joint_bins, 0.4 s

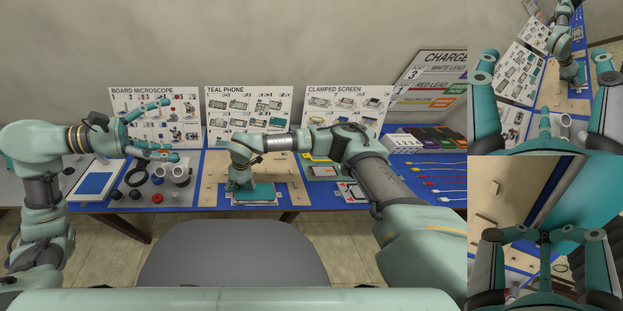R joints 78 18 -98 105 -134 98 55, 428 -22 33, 0 1 -100, -100 -7 0, 17, tips 0 -18 132, 14 8 131, -13 8 131. L joints 26 41 10 133 -106 91 -129, 405 169 331, 36 -90 -26, -92 -38 3, 142, tips 0 82 147, 71 -41 147, -71 -41 147. Torso joints 332. Base. Head 0 49. Camera 103 2 600, 66 0 -75, 0 -100 0

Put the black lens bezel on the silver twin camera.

128 128 128 128 128 128 128 40 128 124 130 130 131 129 126 131 129 128 128 128 128 128 128 128 255 128 128 128 128 128 128 128 128 128 128 128 128 128 128 128
